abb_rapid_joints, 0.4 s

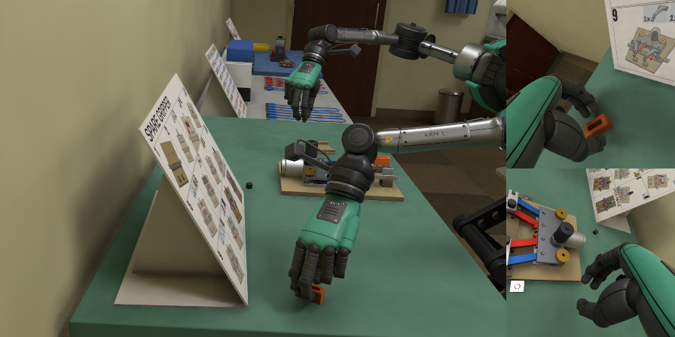R joints 118 47 -101 85 116 -59 -28, 600 -149 128, 0 -2 -100, 49 87 -1, 20, tips 15 29 124, 23 64 125, 6 65 125, -10 40 66, -22 39 60. L joints 119 55 -122 72 67 -69 85, 638 488 26, 0 0 -100, -49 -87 0, 31, tips 15 -24 124, 24 -70 125, 6 -70 125, -10 -40 66, -21 -39 60. Torso joints 180. Base. Camera 745 1142 446, -1 -94 -35, -100 -1 5
T_ROB_R: MoveAbsJ [118.0,47.4,-100.6,85.0,116.2,-59.2,-28.0], vmax, fine, tool0;
T_ROB_R: g_MoveTo 20.2;
T_ROB_R: Set_thumb [15.2,29.2,124.2];
T_ROB_R: Set_index [23.5,64.3,125.4];
T_ROB_R: Set_middle [5.9,64.5,125.0];
T_ROB_R: Set_ring [-10.2,40.1,65.9];
T_ROB_R: Set_little [-21.7,38.7,59.7];
T_ROB_L: MoveAbsJ [118.7,55.0,-121.6,71.9,66.7,-69.0,84.9], vmax, fine, tool0;
T_ROB_L: g_MoveTo 30.9;
T_ROB_L: Set_thumb [15.0,-23.7,124.4];
T_ROB_L: Set_index [23.8,-69.7,125.1];
T_ROB_L: Set_middle [6.2,-69.6,124.9];
T_ROB_L: Set_ring [-9.8,-40.4,66.1];
T_ROB_L: Set_little [-21.5,-38.8,59.7];
Set_torso [179.6];
Set_base [0.0,0.0,0.0];

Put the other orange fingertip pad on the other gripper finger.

T_ROB_R: g_MoveTo 20.4;
T_ROB_R: Set_thumb [15.4,29.1,124.2];
T_ROB_R: Set_middle [5.8,64.6,125.0];
T_ROB_R: Set_ring [-10.3,40.0,65.8];
T_ROB_R: Set_little [-21.4,38.7,59.8];
T_ROB_L: MoveAbsJ [117.9,54.9,-121.5,71.8,66.4,-68.4,85.5], vmax, fine, tool0;
T_ROB_L: g_MoveTo 27.8;
T_ROB_L: Set_thumb [15.0,-26.8,124.4];
T_ROB_L: Set_index [23.8,-67.7,125.1];
T_ROB_L: Set_middle [6.2,-67.6,124.9];
T_ROB_L: Set_ring [-9.9,-40.3,65.9];
T_ROB_L: Set_little [-21.3,-38.8,59.6];
Set_base [-0.2,0.1,0.0];
